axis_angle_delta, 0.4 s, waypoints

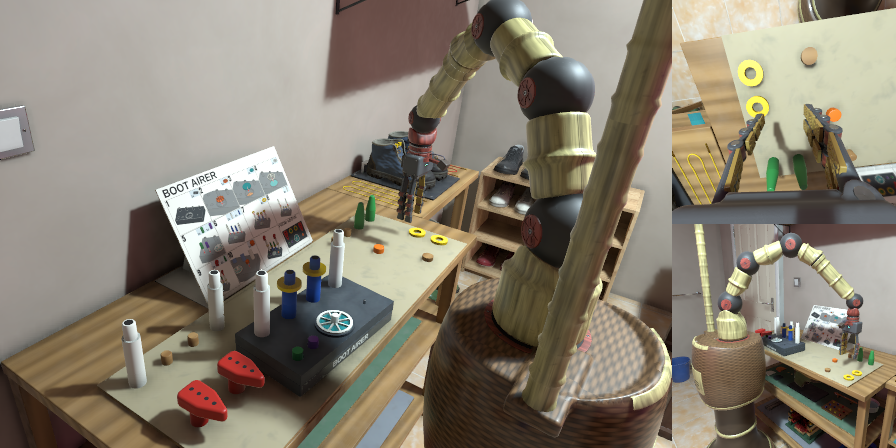R 511 -424 110, -1 2 -100, 3 100 2, 64. Camera -84 816 741, 51 -73 -45, -80 -60 6

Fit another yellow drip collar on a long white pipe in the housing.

position: 0.0 -6.1 -5.7; rotation: -0.71 -0.70 -0.03 0.8
